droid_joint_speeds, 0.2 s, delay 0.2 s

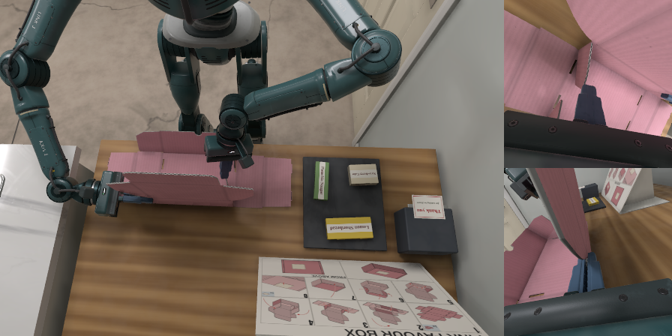R joints 57 37 -82 57 -21 64 -110, 530 -117 67, 1 97 -25, 100 -1 0, 2. L joints 91 35 -113 114 -124 58 -72, 460 80 86, 39 -17 -90, 22 -94 27, 0. Torso joints 470. Base. Camera 724 186 920, -32 -4 -95, -5 100 -3

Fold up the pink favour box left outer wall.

[0.00, 0.00, 0.00, -0.01, 0.01, 0.01, -0.01, 1.00, -0.11, 0.80, 0.19, -0.12, 1.02, -0.16, -0.48, 1.00, 0.000, 0.000, 0.000, 0.00]
